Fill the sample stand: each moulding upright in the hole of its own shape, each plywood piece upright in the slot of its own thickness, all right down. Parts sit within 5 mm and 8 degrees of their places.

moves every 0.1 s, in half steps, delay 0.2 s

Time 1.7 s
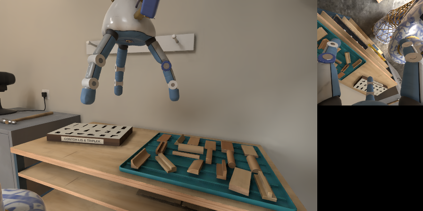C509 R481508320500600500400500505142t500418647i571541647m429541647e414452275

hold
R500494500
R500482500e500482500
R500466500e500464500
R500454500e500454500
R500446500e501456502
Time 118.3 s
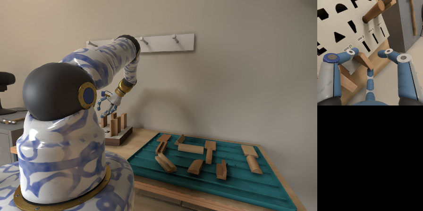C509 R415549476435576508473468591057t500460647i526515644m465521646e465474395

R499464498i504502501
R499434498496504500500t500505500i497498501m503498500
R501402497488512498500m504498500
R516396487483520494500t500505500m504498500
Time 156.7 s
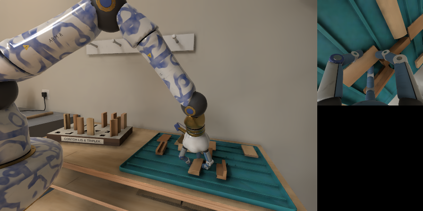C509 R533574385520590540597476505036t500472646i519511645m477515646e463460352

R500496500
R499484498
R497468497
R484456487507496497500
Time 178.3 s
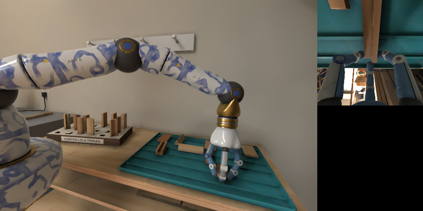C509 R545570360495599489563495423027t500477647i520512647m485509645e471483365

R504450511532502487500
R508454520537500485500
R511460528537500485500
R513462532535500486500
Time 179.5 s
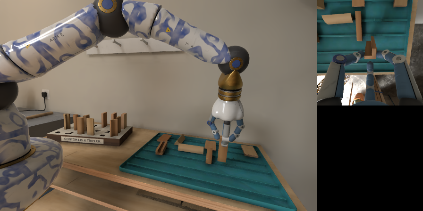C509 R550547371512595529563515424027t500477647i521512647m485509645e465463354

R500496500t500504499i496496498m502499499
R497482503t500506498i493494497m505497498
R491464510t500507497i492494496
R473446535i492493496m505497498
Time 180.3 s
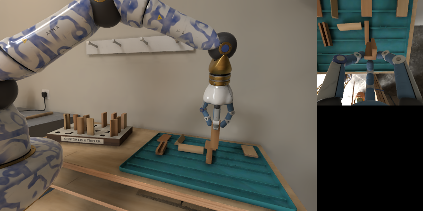C509 R543536380512595529564515425021t500478646i519513646m490506643e458456357

R415480594494496502500i494491497
R409482590494496502500
R407482585493496503500
R403480582493496503500
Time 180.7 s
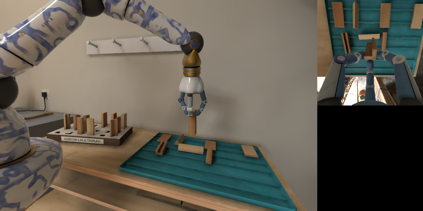C509 R525531400511596525565512425021t500478647i519513646m491505643e445446366

R401482581493496503500
R397480576493494503500
R395480570493494503500
R392480563493494503500
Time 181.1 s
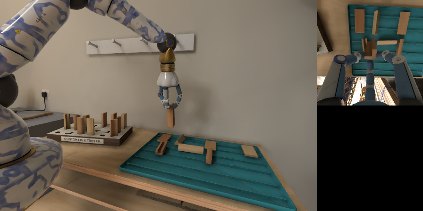C509 R504527418509597520568509427021t500478647i519513646m491505643e431439371

R389482557491494504500
R387480552491494504500i495490496
R384480549491496504500
R382480543493496503500
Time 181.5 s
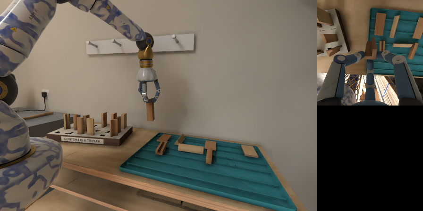C509 R478523432506599514571505430021t500478647i519512646m491505643e416434373

R379482536491494504500
R378480529491494504500
R377480526493494503500
R376482519493494503500
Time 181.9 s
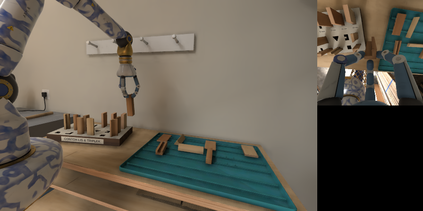C509 R455519439505600509573502432021t500478647i520512646m491505643e408432371

R376482513493496503500
R376482507493496503500
R374480503493496505500
R374482497493496505500
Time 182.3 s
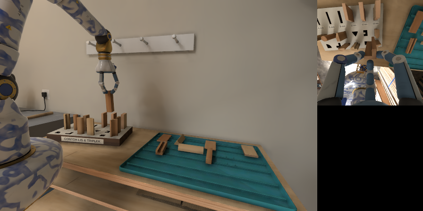C509 R425515443503600503576500435021t500478647i520512646m491505643e399429367

R375484494493496503500
R374492488494496502500
R380506485495496504500
R399544484
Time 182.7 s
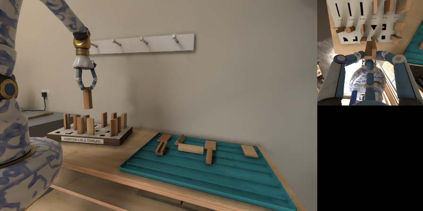C509 R402512442502600499577498437021t500478647i520512646m491505643e395428364

R424580487497498503500
R458604493
R486610497498500501500
R498592501
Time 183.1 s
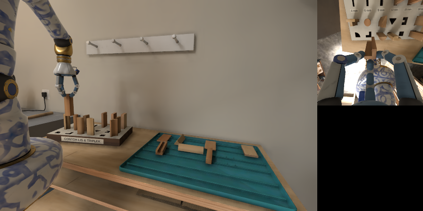C509 R382523439501600497579497438021t500478647i520512646m491505643e390429366

R501564502
R502532499
hold
hold
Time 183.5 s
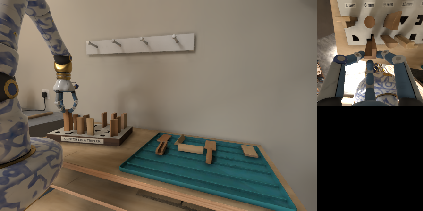C509 R381541439500600496578497438021t500478647i520512646m491505643e388432375

hold
R500500500
R500504500505498502500
R500506500508498503500
R502506499
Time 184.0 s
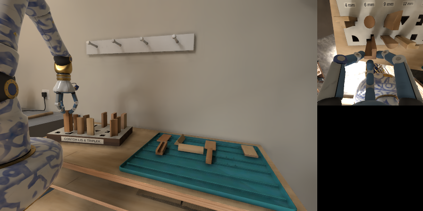C509 R381541439500600496578498438021t500478647i520512646m491505643e388432374

R500508500
R501508502
R500506500
R500506500
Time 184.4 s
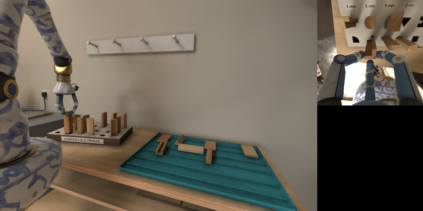C509 R381543439499600499579501439021t500478647i520512646m491505643e389432374

R500508500
R500508500
R500510500i495492497
R500510500
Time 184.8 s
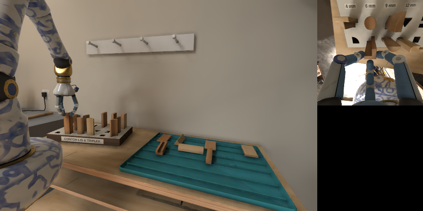C509 R381545439499600500579501439021t500478647i520512646m491505643e388432375

R500510500
R502510499
R502510499
R500512500
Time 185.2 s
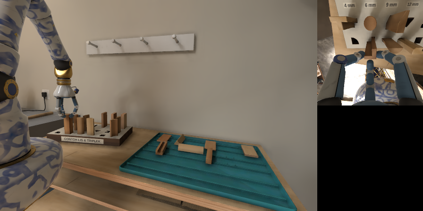C509 R381547439499600499579500439021t500478647i520512646m491505643e388433376

R500512500
R499510498
R500508500
R500506500
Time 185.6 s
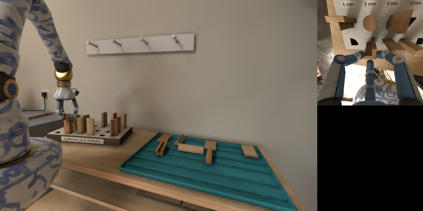C509 R381549439499600499579500439021t500478647i520512646m491505643e388434378

R500500500
hold
hold
hold
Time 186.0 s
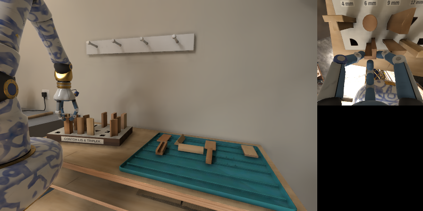C509 R381550439499600500579501439021t500478647i520512646m491505643e388434378

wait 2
Ri495493497
Rt500503499i498496499
Rt500499500i500500501
Ri501500500m499501500
Rt500498500i501501500m498501500
Rt500498500i502501499m497502500
Rt500497500i503501500m496502501
Rt500497500i503501500
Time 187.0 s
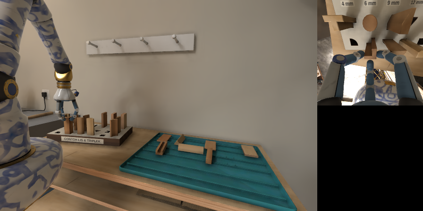C509 R381550439499600500579501439025t500475647i521513647m490506643e388434378

Rm493504502
Ri500499500m492505502
Ri499499500m492505502
R500484500t500501500m494503502
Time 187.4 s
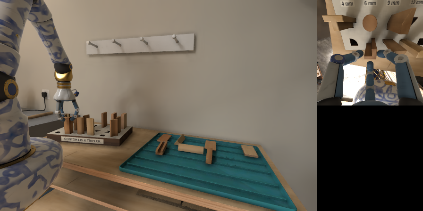C509 R381550439499600499579501439032t500473647i524514647m485509644e388434378

R500462500m496502501
R500448500
R502444499
R500458500
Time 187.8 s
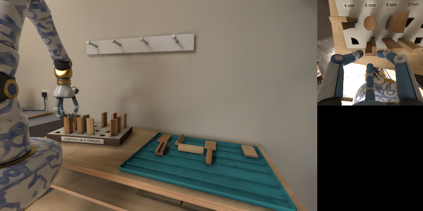C509 R381545439499600500579501439036t500473647i523513647m478513646e388433376

hold
hold
R500500500
hold
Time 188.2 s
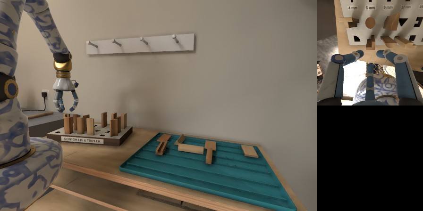C509 R381538439499600500579501439037t500474647i523513647m477513646e389431372

B500499500
B500494500
B500484500
B500472500
B500462500
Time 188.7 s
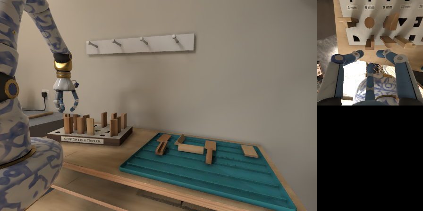C509 R384538438499600499579500439037t500474647i523513647m477513646e392431371

B500454500
B500448501
B500444501
B500443500
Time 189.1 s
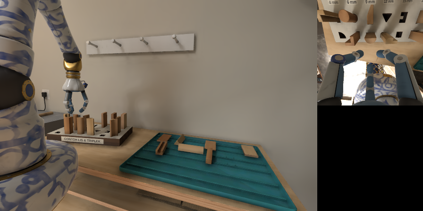C509 R399538433499600499579500439037t500474647i523513647m477513646e404431366

B500444500
R500500500 B500447500
B500452500
B500459500
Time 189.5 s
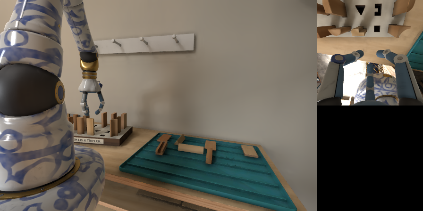C509 R421538424499600500579501439037t500474647i523513647m477513646e426431358

B500469501
B500479500
B500490500
hold
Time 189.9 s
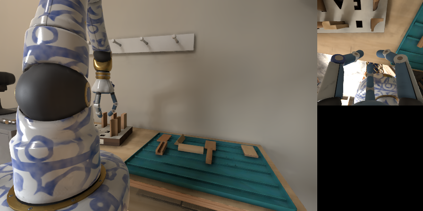C509 R436538418499600500579501439037t500474647i523513647m477513646e443431351

hold
hold
hold
hold
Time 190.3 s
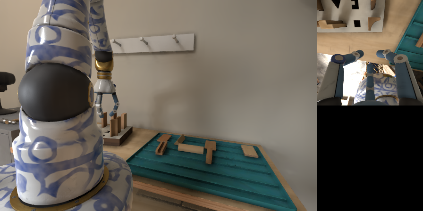C509 R437538418499600499579501439037t500474647i523513647m477513646e445431351

hold
R525504503500502500500t500498500i502501500m498501501
R555508508500504500500
R588512514500506500500m498501500
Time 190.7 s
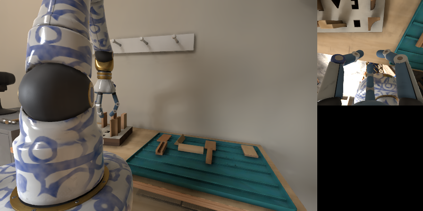C509 R438538418499600500579501439037t500474647i523513647m477513646e445431351

R609516519500510500500
R620518519500512500500
R624518519501512497500
R624516519501514497500
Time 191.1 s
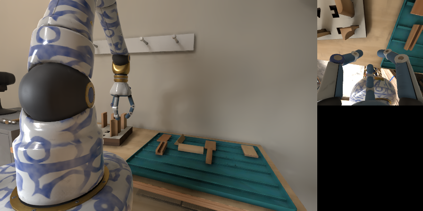C509 R457541421498600499575501434041t500472647i525514647m475514646e449432354

R624518519501516497500
R624520519499514498500
R624524519499514498500
R620530521501514497500
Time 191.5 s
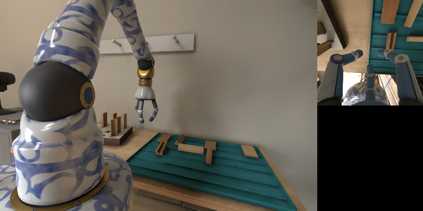C509 R484545425499600499568500427041t500472647i525514647m475514646e457436362

R617538518501512497500
R605554516502510499500
R590568514502506499500
R556566510
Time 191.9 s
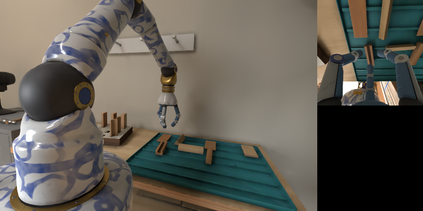C509 R509553429500600499561499421041t500472647i525514647m475514646e469445372

R526554505
R507530501
hold
hold
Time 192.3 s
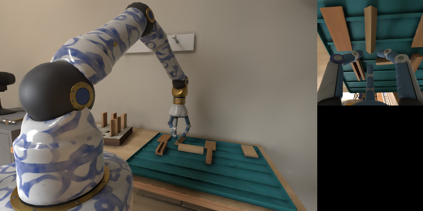C509 R520566431500600499559499420041t500472647i525514647m475514646e478456379

hold
hold
hold
R499512498
R499526498500502500500
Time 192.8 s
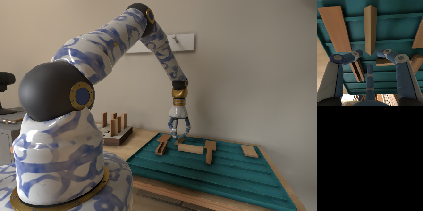C509 R520566431500600499560500420041t500472647i525514647m475514646e478456379

R499538498
R499542498
R499534498
R500524500
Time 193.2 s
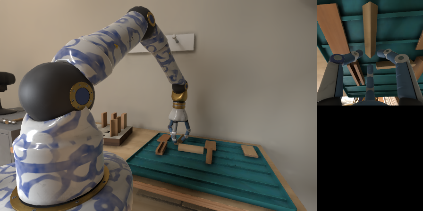C509 R520572430500600499559499419041t500472647i525514647m475514646e479460381

R500514500
hold
hold
R500500500t500506500i496498500m504498500
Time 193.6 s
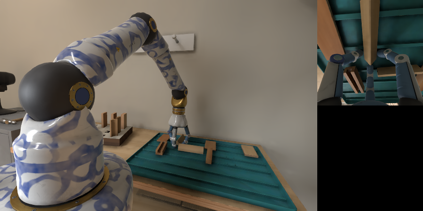C509 R520576430500600499559500419041t500472647i524514647m475514646e480461382

hold
R501500502i496498500
Ri499499500m501500500
Rt500502499i497498499m501499500
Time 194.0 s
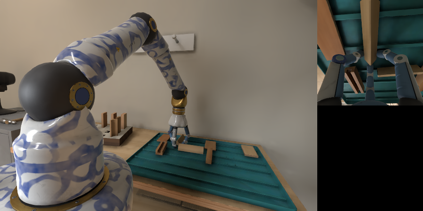C509 R520576430500600500559500419034t500476647i522513647m478513646e480461382

Rm501499499
Ri498497499
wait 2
R500484500
R501468502502500499500
R501454504504500499500
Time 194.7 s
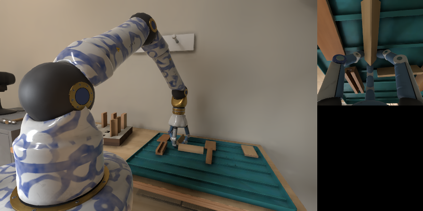C509 R520576431500600499559499419032t500476647i522513647m480512645e480461382

R504446509506500498500
R510448520507500497500
R514452529507500497500
R517456536507500497500
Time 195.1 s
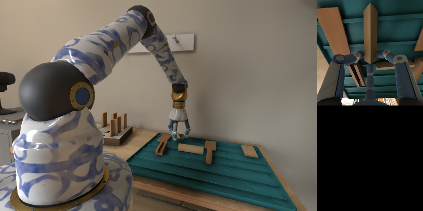C509 R520567432501600502559501419032t500476647i522513647m480512645e478457379

R515456537507500497500
R511452528506500498500
R507448517504500499500
R505452507
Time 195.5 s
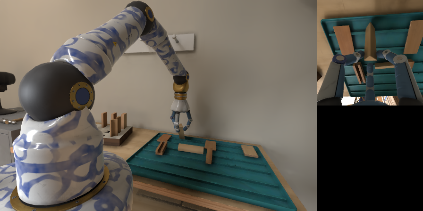C509 R524556440504600508559504419032t500476647i522513647m480512645e477455378

R503460503
R500478500
hold
R500500500
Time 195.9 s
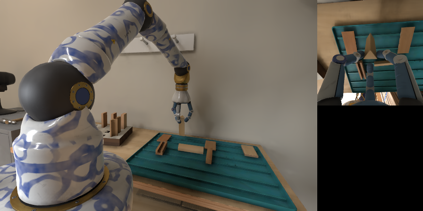C509 R524547441504599509559505419032t500476647i522513647m480512645e476452376

hold
R500498500502498499500
R491486504501492497500e500490489
R479474506501482497500
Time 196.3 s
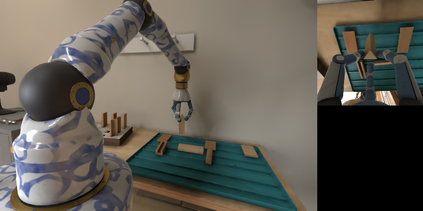C509 R524547441504600509559505419032t500476647i522513647m480512645e476452376

R464468512503470497500
R449468518505458496500
R445468518504452494500
R444472516503450492500
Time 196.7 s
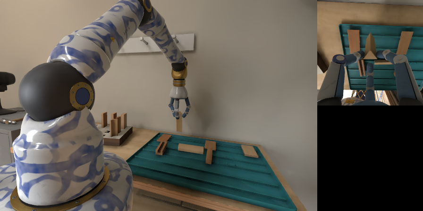C509 R520543443505599511569505428032t500476647i522513647m480512645e475449373

R448476516505450491500
R450478516505450491500
R451480513505448491500
R453482512505450491500
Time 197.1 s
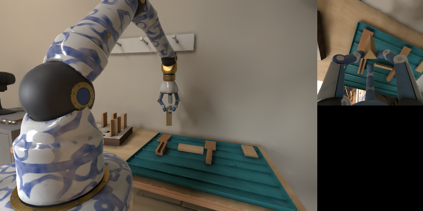C509 R509537447505599516590502457032t500476647i522513647m480512645e471444369

R457482511504450490500
R457484511504450490500
R457484511504450490500
R458486508504450488500
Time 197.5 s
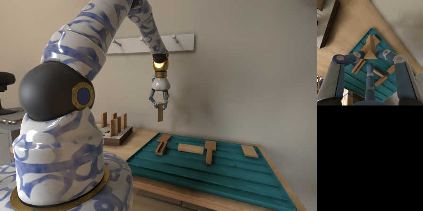C509 R497532450505597522600495498032t500476647i522513647m480512645e467440365

R460484507506450487500
R458486508505450485500
R461484509505452485500
R460486507503452486500
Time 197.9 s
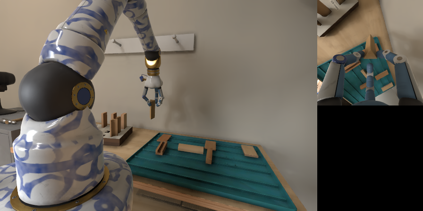C509 R490530452505596527594486530032t500476647i522513647m480512645e466438363

R460486507503452486500
R460486507504452483500
R459486506504452483500
R459486506504452483500
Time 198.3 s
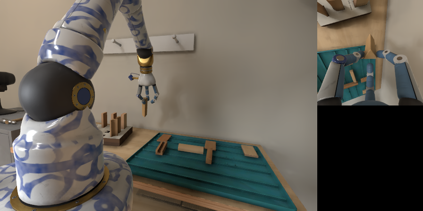C509 R480526454506595532572474564032t500476647i522513647m480512645e463436359

R461484505505452481500
R459486506505452481500
R457486506503452481500
R459486506503454480500
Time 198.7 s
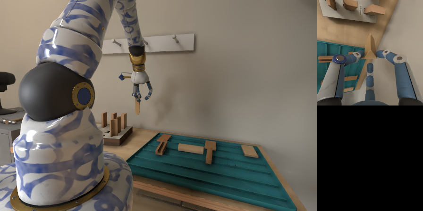C509 R472523455506593536546465582032t500476647i522513647m480512645e462435357

R458484504504454479500
R458484502504454479500
R456484503504454479500
R454484503504454477500
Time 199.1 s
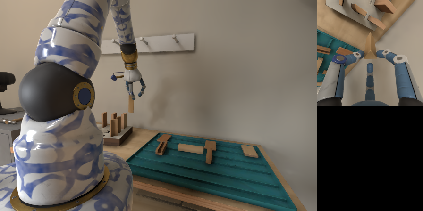C509 R462520457507591542504458591032t500476647i522513647m480512645e459433355

R450484505504454477500
R449486503504454477500
R448486504503454475500
R443486503503456475500
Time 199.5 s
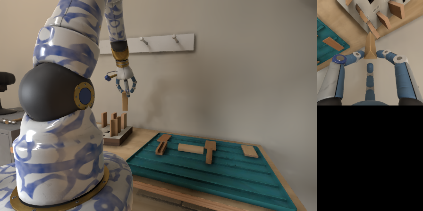C509 R452517458507588547466458584032t500476647i522513647m480512645e457432353

R436488502505456474500
R431492500505458474500
R426502499504464477500
R426516499501470482500
